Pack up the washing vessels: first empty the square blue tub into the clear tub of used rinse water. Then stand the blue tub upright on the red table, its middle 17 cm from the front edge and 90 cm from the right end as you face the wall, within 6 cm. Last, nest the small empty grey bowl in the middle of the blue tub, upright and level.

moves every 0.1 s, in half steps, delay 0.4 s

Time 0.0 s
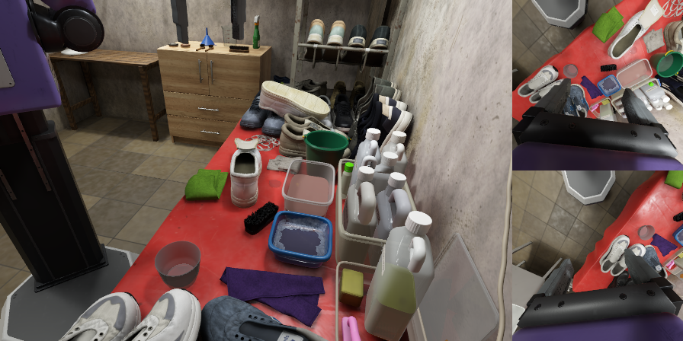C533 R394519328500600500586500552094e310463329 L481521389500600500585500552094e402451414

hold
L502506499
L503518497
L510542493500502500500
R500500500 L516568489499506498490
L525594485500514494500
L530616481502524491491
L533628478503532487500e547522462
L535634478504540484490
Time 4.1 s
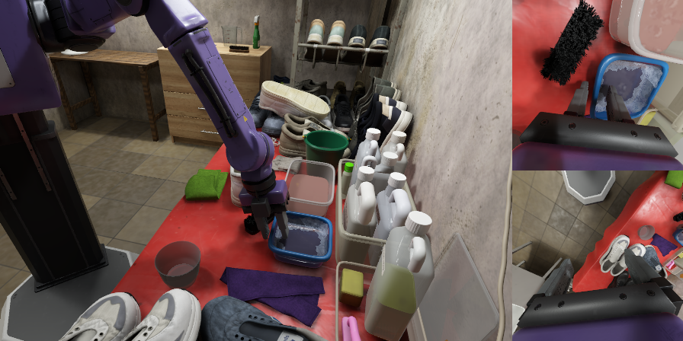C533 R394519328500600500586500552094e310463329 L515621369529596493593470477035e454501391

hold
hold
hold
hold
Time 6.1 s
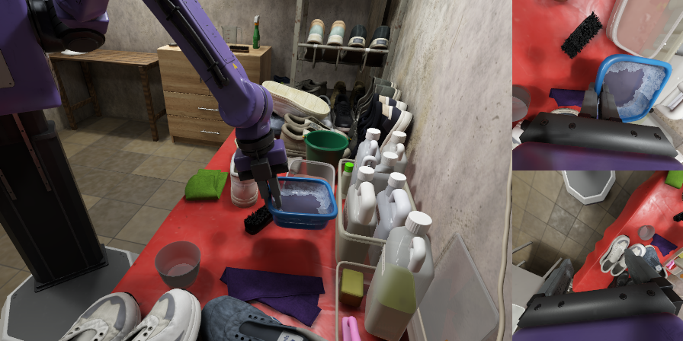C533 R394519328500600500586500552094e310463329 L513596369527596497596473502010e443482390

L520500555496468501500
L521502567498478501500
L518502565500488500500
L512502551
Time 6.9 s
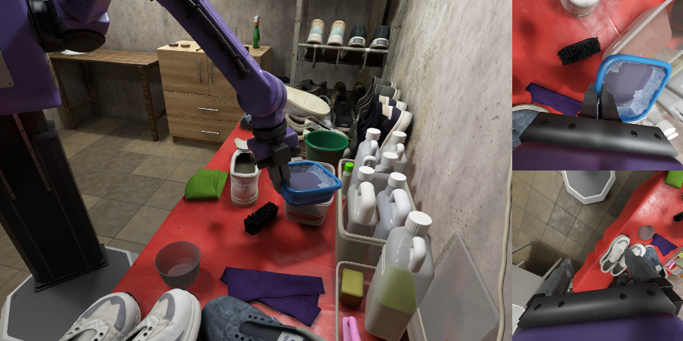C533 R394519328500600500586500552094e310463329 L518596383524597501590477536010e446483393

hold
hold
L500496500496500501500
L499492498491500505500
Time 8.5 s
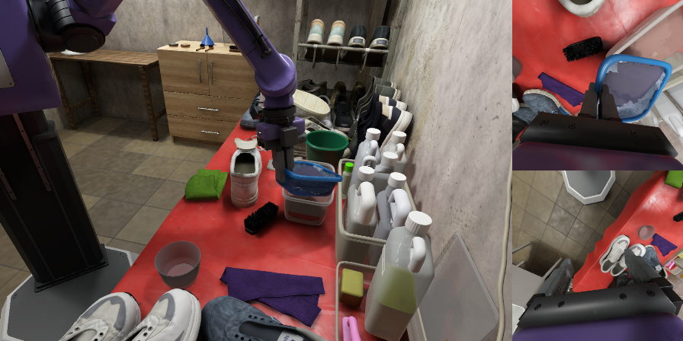C533 R394519328500600500586500552094e310463329 L519592385512597479592497539010e455479414

L502488506481500507500
L502488506481500507500
L502488508481500507500
L502488508481500507500
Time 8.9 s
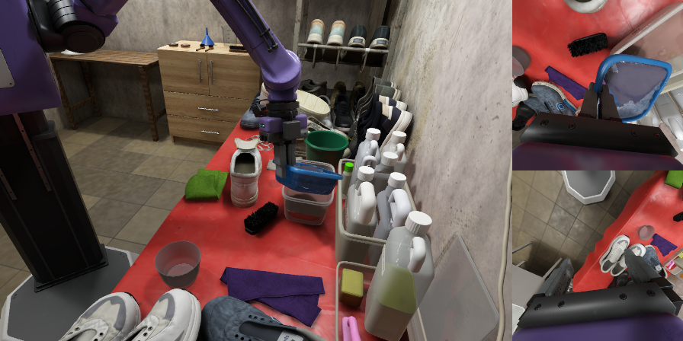C533 R394519328500600500586500552094e310463329 L519590386508595469592506539010e458479423

L502488508479500508500
L502488506479500508500
L502488506479500508500
L502488506479500508500
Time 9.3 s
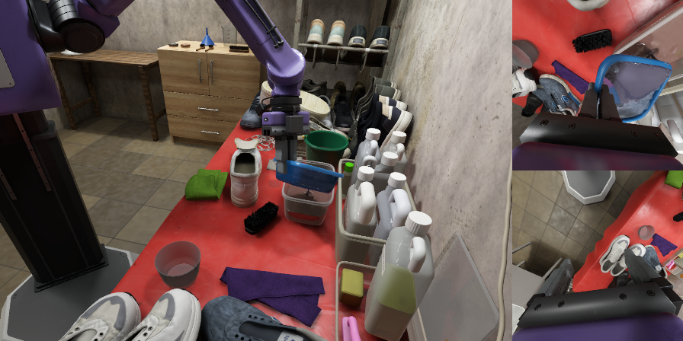C533 R394519328500600500586500552094e310463329 L520588387503591459591514538010e460481431

L502488508477500508500
L505486509476500509500
L503484510472498510500
L505484509470498513500
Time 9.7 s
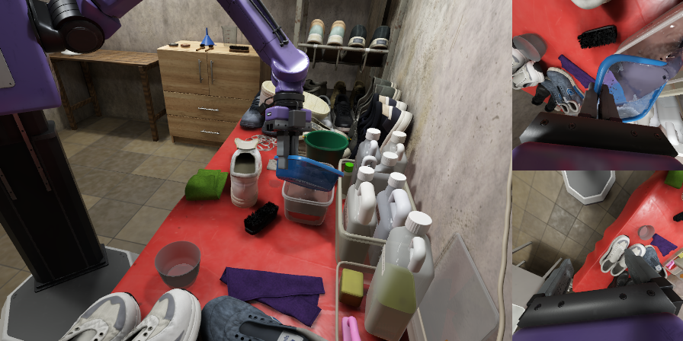C533 R394519328500600500586500552094e310463329 L520586388499586448590523536010e462484439

L503484512468500513500
L506486513465500514500e511550545
L506488515463500515500e511556540
L507488519459500516500e512560534
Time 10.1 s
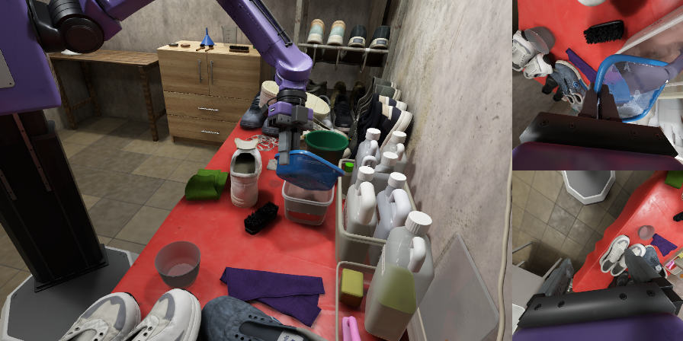C533 R394519328500600500586500552094e310463329 L521584389494577437589533532010e463489447

L508486523459500516500e513566532
L510484526457500516500e512570528
L513482530457500518500
L514482534457500518500
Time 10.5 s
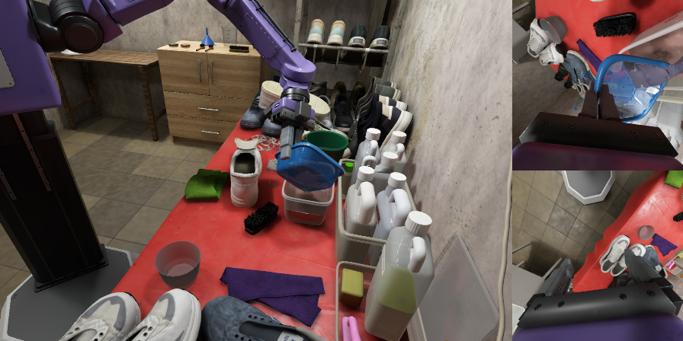C533 R394519328500600500586500552094e310463329 L521582391488563423585547525010e465497454

L514484535461500515500
L512486534463502515500e473644566
L514490534470498511500e465650562
L512496528477498508500
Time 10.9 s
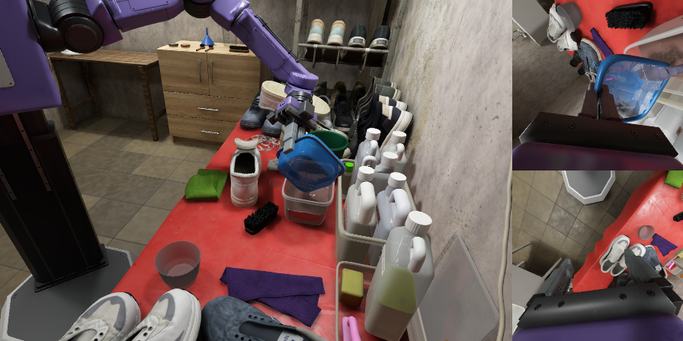C533 R394519328500600500586500552094e310463329 L523580395482542411579560512009e466510459

L508502521485496506500
L502500508
hold
L499498498
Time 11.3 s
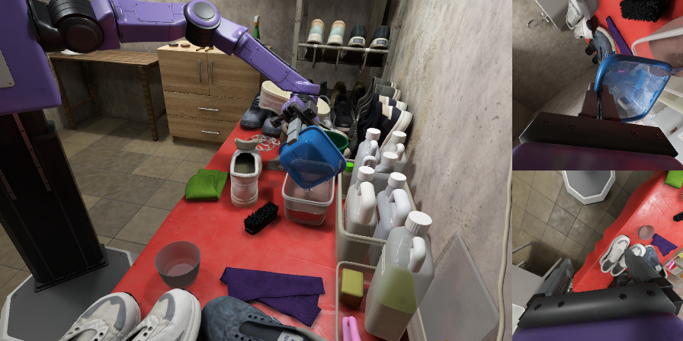C533 R394519328500600500586500552094e310463329 L525577401479521405574567498009e462531469

hold
hold
hold
hold
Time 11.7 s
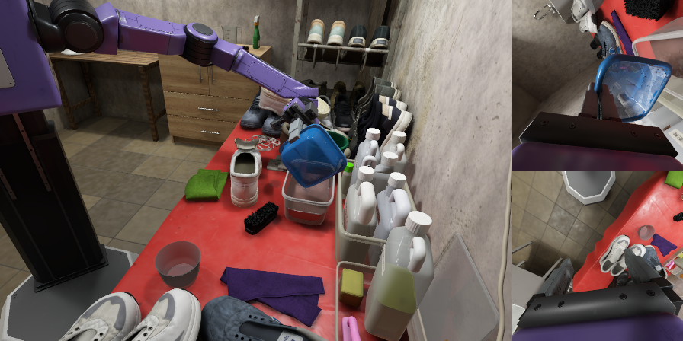C533 R394519328500600500586500552094e310463329 L526578402480516403573569496009e461535469

hold
hold
hold
hold
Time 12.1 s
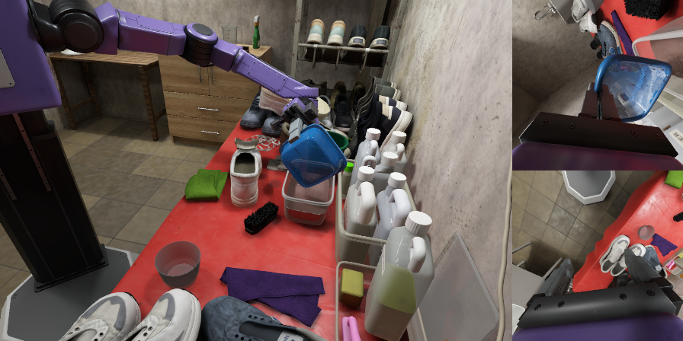C533 R394519328500600500586500552094e310463329 L526578403480516403573569496009e461536469

hold
hold
hold
hold
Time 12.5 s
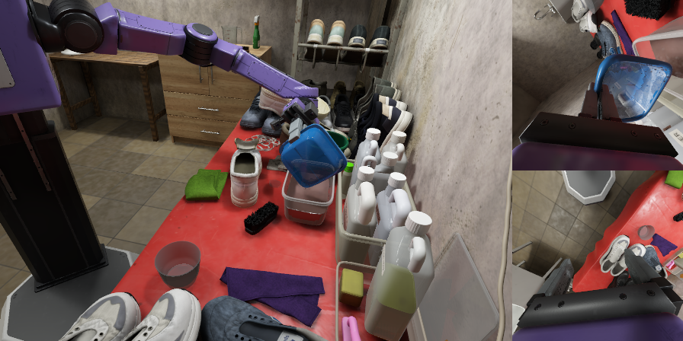C533 R394519328500600500586500552094e310463329 L526578402480516403573569496009e461536469

hold
hold
hold
hold
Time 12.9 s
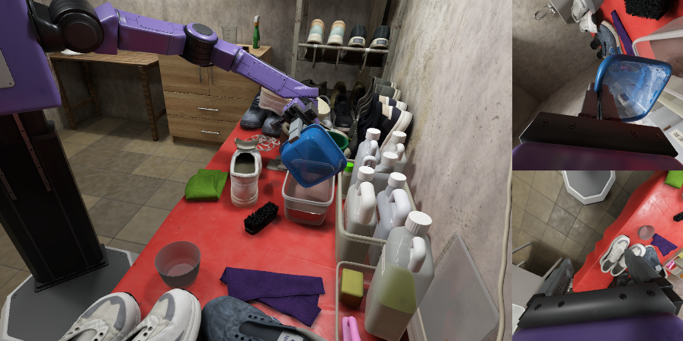C533 R394519328500600500586500552094e310463329 L526578402480516403573569496009e461535469

hold
hold
hold
hold
